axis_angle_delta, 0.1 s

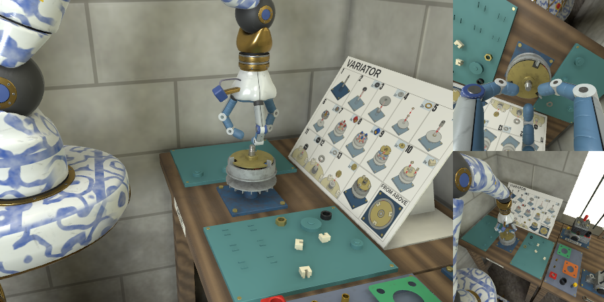R 489 58 941, 0 0 -100, 8 100 0, 34, tips 0 -25 133, 22 12 133, -22 12 133. Base. Camera 205 -702 1265, 26 88 -40, 96 -29 0

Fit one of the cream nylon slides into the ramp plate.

position: 0.0 0.0 0.0; gripper: 8.7; thumb: 0.0 -3.0 1.5; index: 3.0 1.8 1.6; middle: -3.0 1.8 1.6
base: 0.0 0.0 0.0
